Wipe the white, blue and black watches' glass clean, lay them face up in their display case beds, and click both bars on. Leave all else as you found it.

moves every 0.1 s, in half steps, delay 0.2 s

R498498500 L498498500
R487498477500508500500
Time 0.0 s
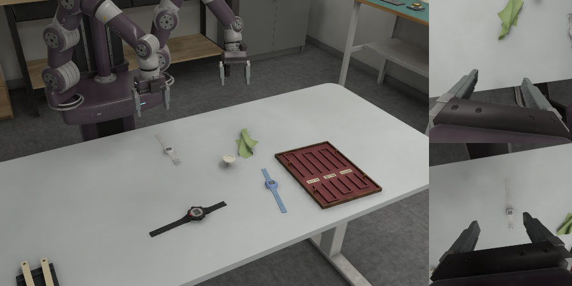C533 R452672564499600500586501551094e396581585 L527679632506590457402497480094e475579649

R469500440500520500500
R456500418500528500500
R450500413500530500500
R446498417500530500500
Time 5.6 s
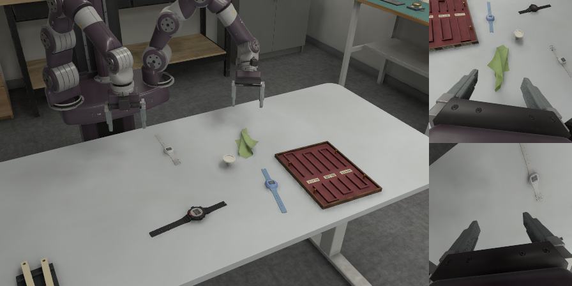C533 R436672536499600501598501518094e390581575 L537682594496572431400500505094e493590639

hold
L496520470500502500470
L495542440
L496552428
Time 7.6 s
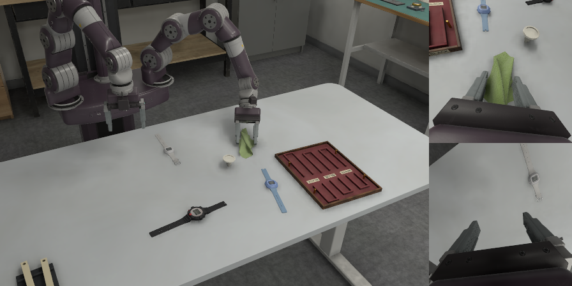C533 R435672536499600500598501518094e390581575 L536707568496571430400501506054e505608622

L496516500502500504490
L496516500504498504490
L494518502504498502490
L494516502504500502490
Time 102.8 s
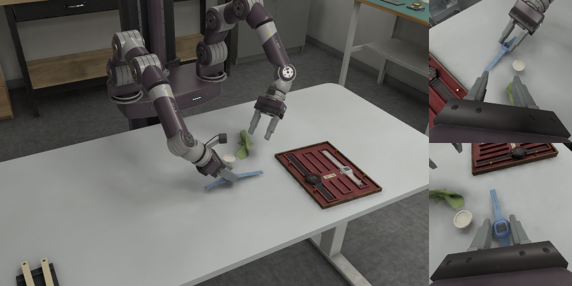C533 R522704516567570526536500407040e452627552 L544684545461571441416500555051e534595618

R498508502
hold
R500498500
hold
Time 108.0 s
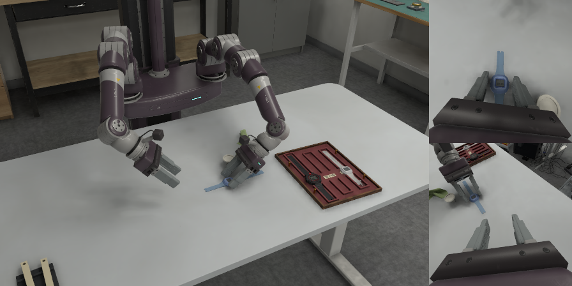C533 R480684487572569501502499400050e429616549 L517707513432568473463500593051e533635585

L500492502
hold
hold
L500498504
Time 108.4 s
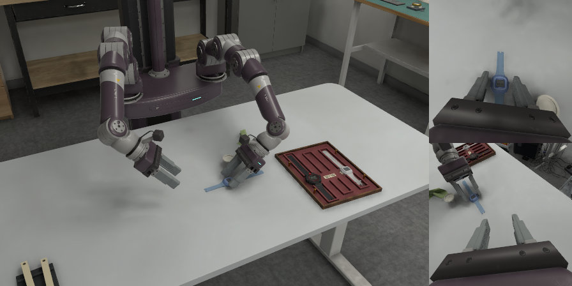C533 R480684487572569501502499400050e429616549 L517706513432568473463500593051e533635585

L500498504500500500497
hold
L500498502500500500497
hold
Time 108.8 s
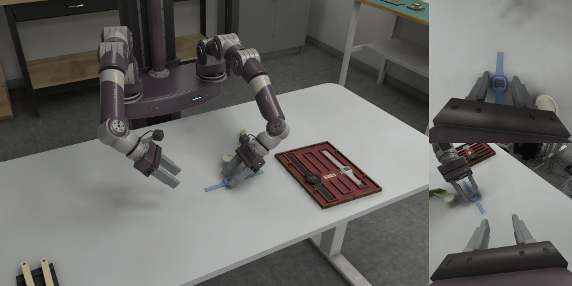C533 R480684487572569501502499400050e429616549 L517706513432568473463500593048e533634585

L500498502500500500497
hold
L500498502500500500497
hold
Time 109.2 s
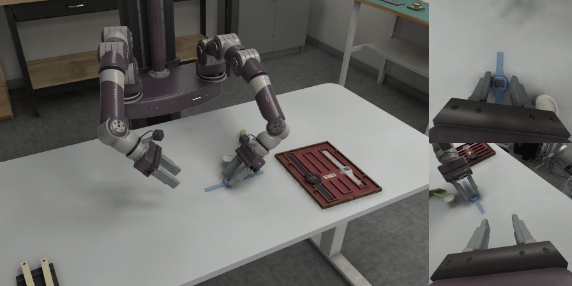C533 R480684487572569501502499400050e429616549 L517706513432568473463500593043e533635585

L500498502500500500497
hold
hold
hold
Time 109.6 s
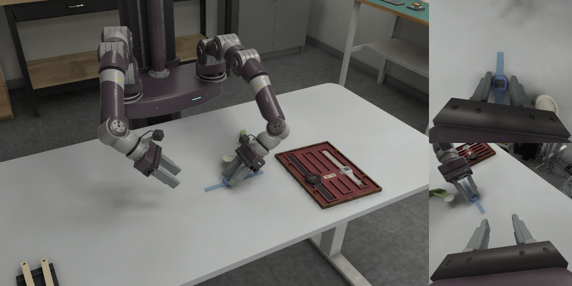C533 R480684487572569501502499400050e429616549 L517706513432569474463499593040e533635585

hold
L500476502
L500450502
L500424504
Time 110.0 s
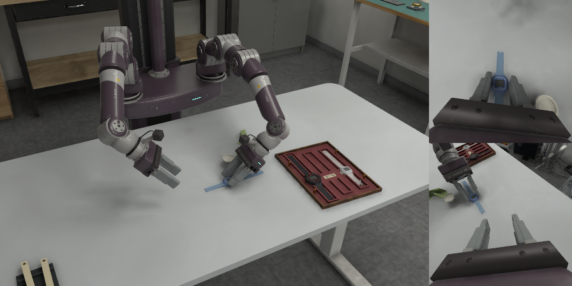C533 R480684487572569501502499400050e429616549 L517706513432569474463499593040e533635585

R500498504 L502406504
L514402505500494502500
L528410505500486502500
L548434508500476500500
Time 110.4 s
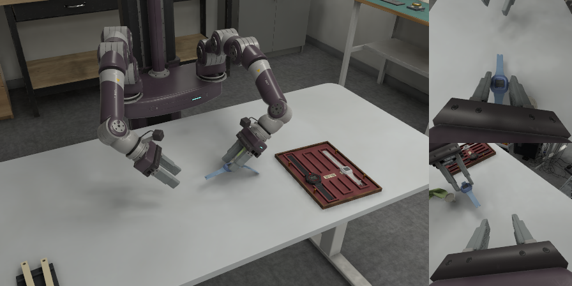C533 R480684487572569501502499400050e429616549 L518689513433569473462500593040e532625587

L561460513500468500500
L565482515500466500500
L567492514500466500500
L567498514500466500500
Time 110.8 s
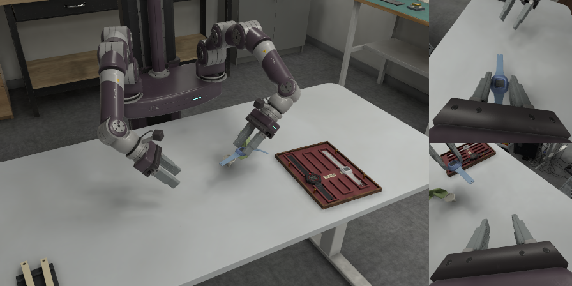C533 R480684487572569501502499400050e429616549 L529677515439568459444500583039e534613595

L569498514500464498500
L569498514500464498500
L569498514500464500500
L567498516500464500500
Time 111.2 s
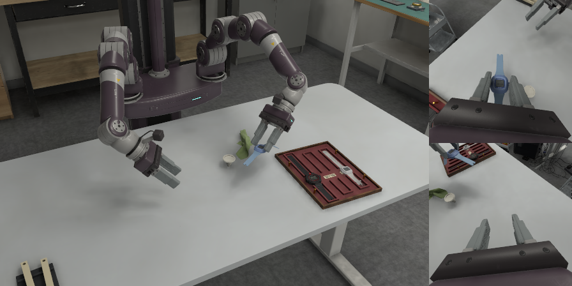C533 R480684487572569501502499400050e429616549 L544676518452568445424500565040e537608601

L567498516500464498500
L569498516500466498500
L569498516500466498500
L569498516500464498500
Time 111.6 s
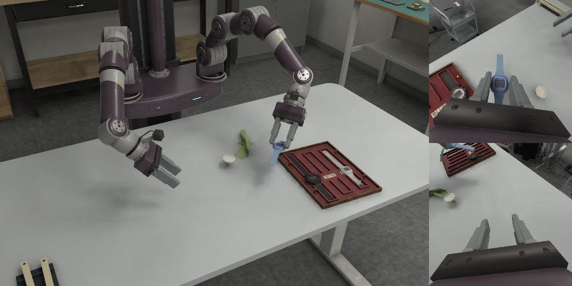C533 R480684487572569501502499400050e429616549 L559676521469568434409500542040e540605607

L569498518500464500500
L569498518500464500500
L569500518500464498500
L569500518500464498500
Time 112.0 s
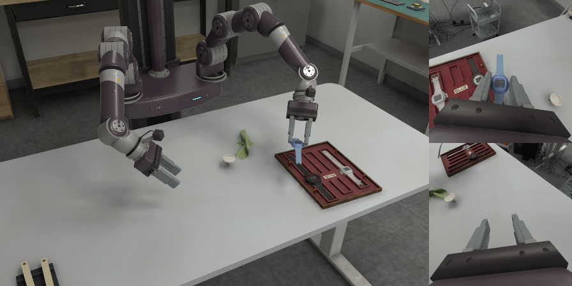C533 R480684487572569501502499400050e429616549 L575676524487568428401499517040e542603611

L569498518500464500500
L569500518500464500500
L567508518502466498500
L555530517502470498500
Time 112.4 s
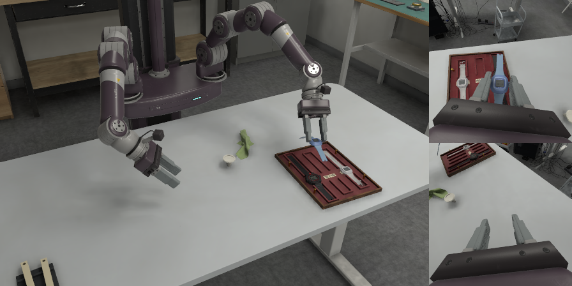C533 R480684487572569501502499400050e429616549 L591676528507568427401499490040e544603613

L543546512500478498500
L524534507500488498500
hold
hold
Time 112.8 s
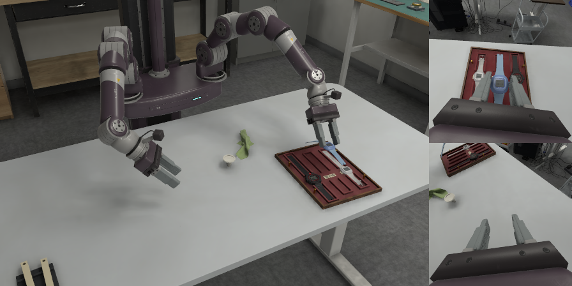C533 R480684487572569501502499400050e429616549 L602684531521569430404500470040e547607612

hold
hold
hold
hold
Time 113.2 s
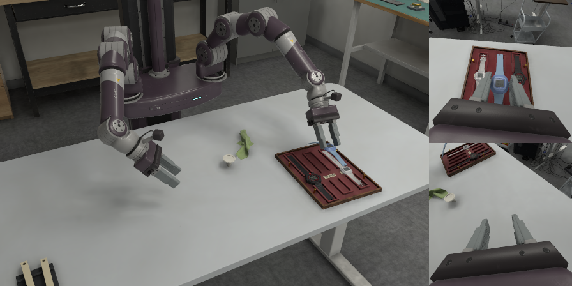C533 R480684487572569501502499400050e429616549 L602684531522568431405500470040e547608612

hold
L498498502
hold
hold
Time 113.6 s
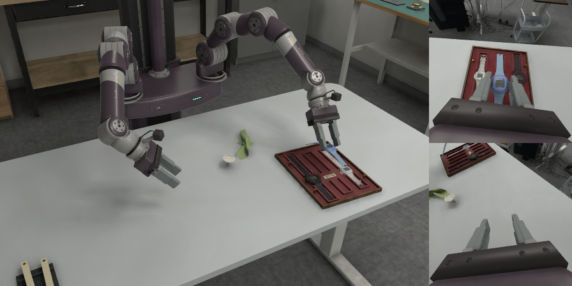C533 R480684487572569501502499400050e429616549 L602684531522569431405500470040e547608612

L503510474498500502500
L509524448
L508536452
L506544468
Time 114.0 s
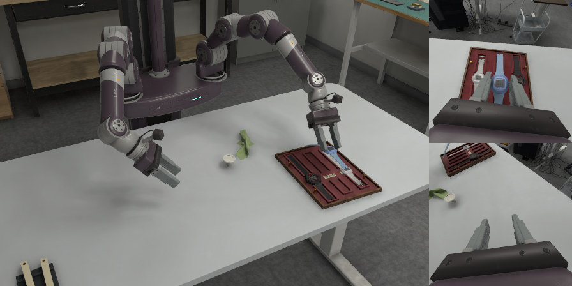C533 R480684487572569501501499400050e429616549 L603687525521568430405499470039e549612608

L503550486
L500552498
L498544502
L498534502
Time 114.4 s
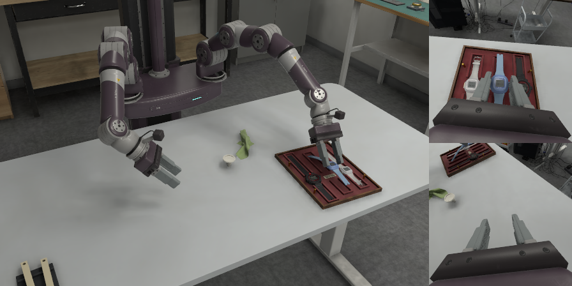C533 R480684487572569501502499400050e429616549 L604698520521568430405499470040e551622604

L500524502
L500516502
L498508502
hold
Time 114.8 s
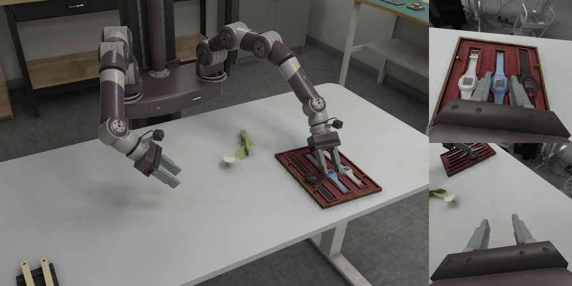C533 R480684487572569501502499400050e429616549 L604704520522568430405499470040e552626603

hold
L500498502
hold
hold
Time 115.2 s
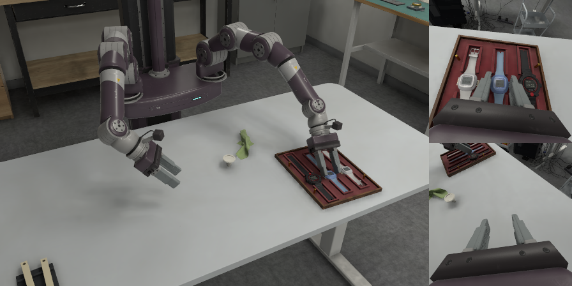C533 R480684487572569501502499400050e429616549 L604705520522568430405499470040e552627603

hold
hold
hold
hold
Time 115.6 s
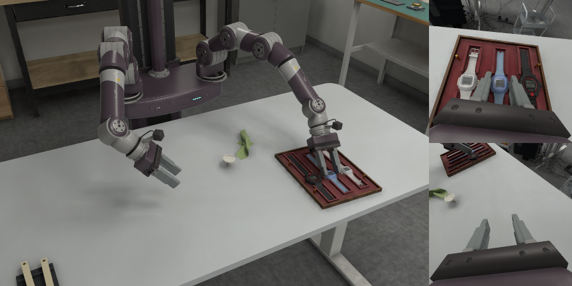C533 R480684487572569501502499400050e429616549 L604705520522568430405499470040e552627603

hold
L500498504500500500510
hold
hold
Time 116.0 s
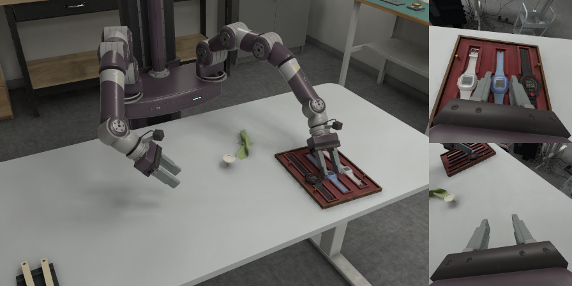C533 R480684487572569501502499400050e429616549 L604705520522568430405499470040e552627603

hold
hold
hold
L500492502
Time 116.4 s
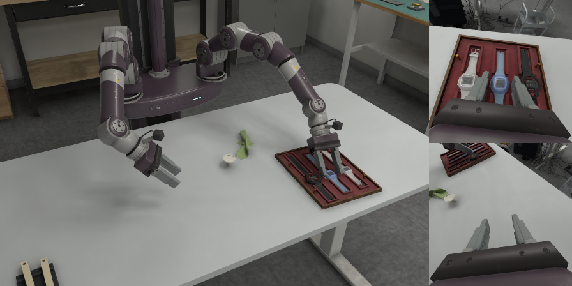C533 R480684487572569501502499400050e429616549 L604705521522568430405499470050e552627603

L500480502
L498464504
L495442510
L493426516
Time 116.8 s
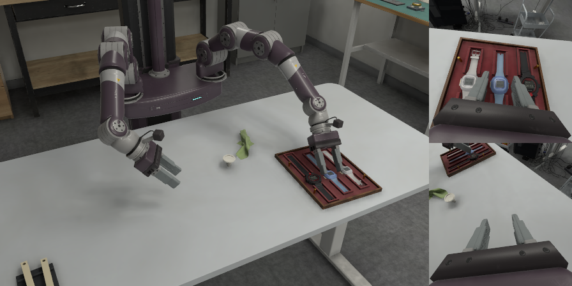C533 R480684487572569501502499400050e429616549 L604702521522568430405499470050e552625603

L493418518
L495428516
L495460510
hold
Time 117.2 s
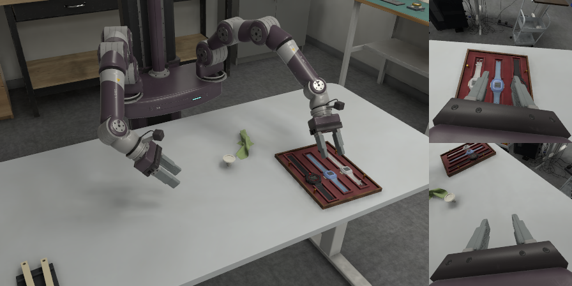C533 R480684487572569501502499400050e429616549 L603686524522568430405500470050e549614607

hold
L500498502
B500498501
B498491507
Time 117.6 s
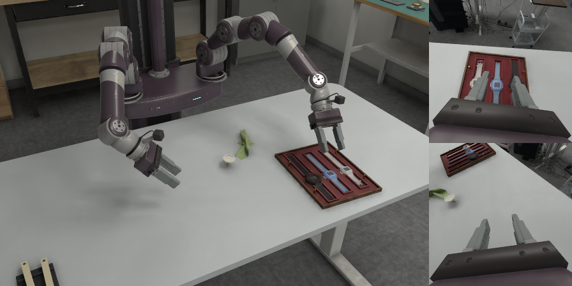C533 R480685487572569501502499400050e429616549 L603683524522568430405499470050e548610608

B496478516
B494465526
B493453534
B492446539
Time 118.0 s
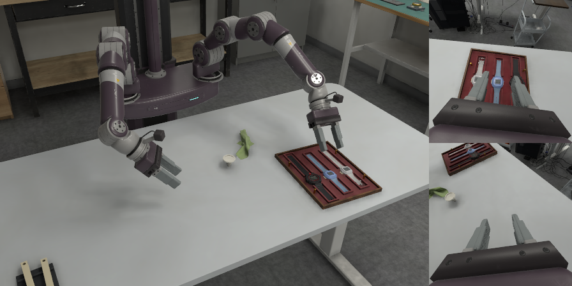C533 R480684486572570503505499400050e427616547 L602684528524568431406499467050e545610609

B492442542
B491441544
B492444542
B493451536
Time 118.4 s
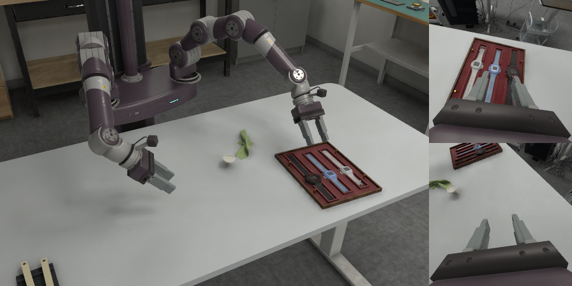C533 R476684480571569512517499401050e417616535 L592683536532568434411499455050e527610611

B494460529
B495471521
B497486511
hold
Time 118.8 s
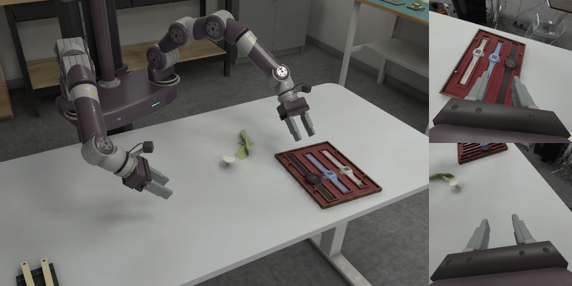C533 R474685475570569519527499404050e409616523 L583683543539568438416500446050e510610610

hold
hold
hold
hold
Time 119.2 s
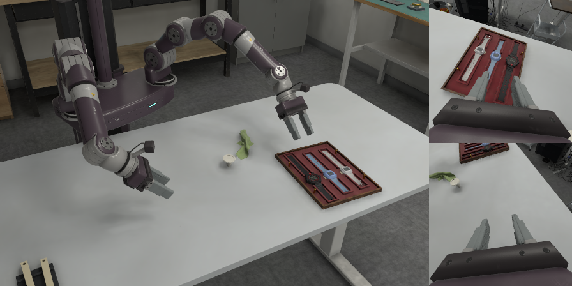C533 R475684476569570520528499404050e408616521 L583684545539568438416499445050e507610611

hold
hold
R467500480500514500492
R436502459500530498500
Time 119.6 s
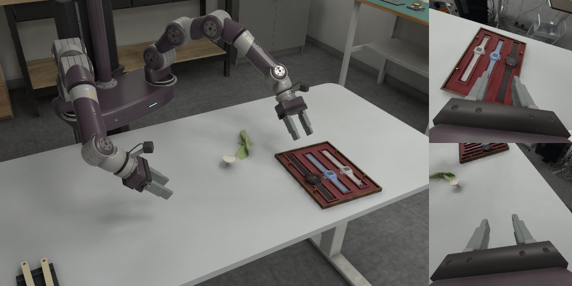C533 R474684475569569520528499404050e408616521 L582683544540568438416499445050e507610610

R422504450500536498500
R422504450500536500500
R424504450500536500500
R424504450500536500500
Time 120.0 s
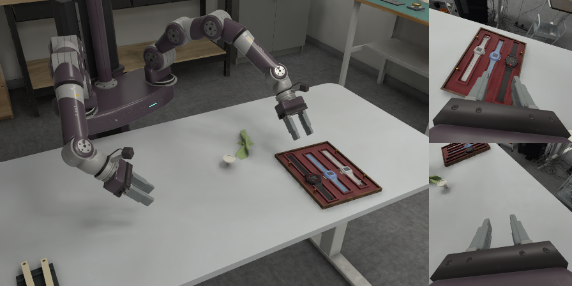C533 R459685465573568503504499400042e399613522 L582683544539568438416499445050e507610611

R422504450498536500500
R422504450498536500500
R422504450500536500500
R420504452500536500500
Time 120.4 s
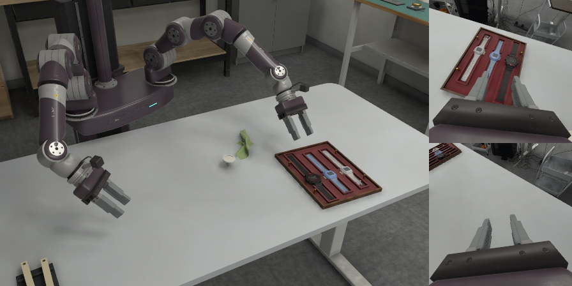C533 R444687455572568485481499402042e394612523 L583683544539568438416499445050e507610611

R420504452500536500500
R422502452500536500500
R422504452498536500500
R420504452498536500500
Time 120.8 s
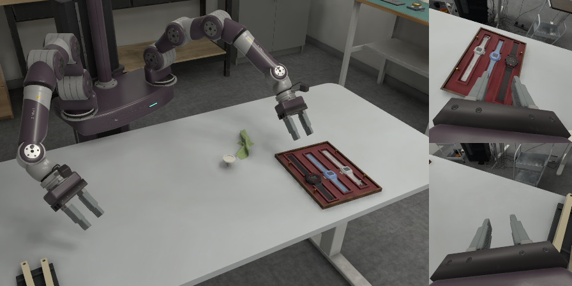C533 R427688444566568467455500411042e387612522 L582683544539568438416499445050e507610610

R420504452500536500500
R418502452500536500500
R418502452498536500500
R418502452498536500500
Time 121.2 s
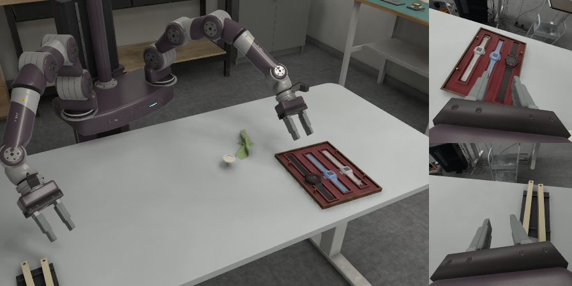C533 R410689433555567451433500426042e381613521 L582683544539568438416499445050e507610610

R420504454500536500500
R426504458500534500500
R453500474498522500500
hold
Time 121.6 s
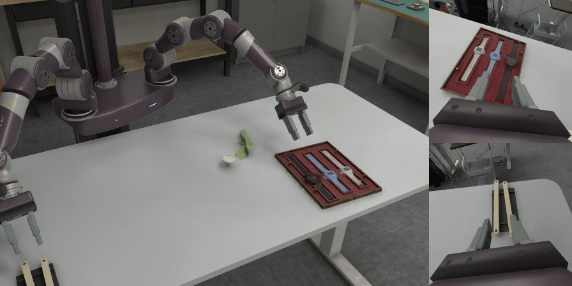C533 R392690423541567438416501446042e377615518 L582683544540568438416499445050e507610610

R500496500
hold
R504500496500500502484
R526510465500498502500
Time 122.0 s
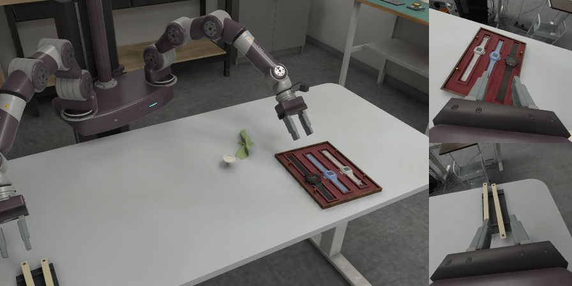C533 R388690420536567435413501451042e375617517 L582683544540568439416499445050e507610610

R549520434500494500500
R558530423500492500500
R552532431498494500500
R530534460
